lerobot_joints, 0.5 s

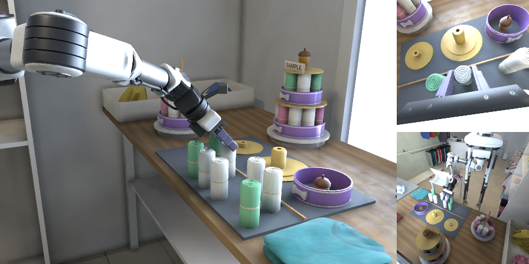R joints 92 102 -106 121 -129 48 70, 721 -284 105, 62 -24 -75, -34 -94 1, 41. Torso joints 647. Base. Camera 33 -964 449, 62 72 -31, 76 -65 0
{"j1.pos": 91.6, "j2.pos": 101.7, "j3.pos": -105.9, "j4.pos": 120.8, "j5.pos": -129.5, "j6.pos": 48.0, "j7.pos": 69.6, "grip.pos": 38, "t1.pos": 646.9, "forward.pos": 0.0, "left.pos": 0.0, "turn_left.pos": 0.0}

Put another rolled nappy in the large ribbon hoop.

{"j1.pos": 92.5, "j2.pos": 105.0, "j3.pos": -102.6, "j4.pos": 121.4, "j5.pos": -123.9, "j6.pos": 48.1, "j7.pos": 67.5, "grip.pos": 27, "t1.pos": 647.1, "forward.pos": 0.0, "left.pos": 0.0, "turn_left.pos": 0.0}
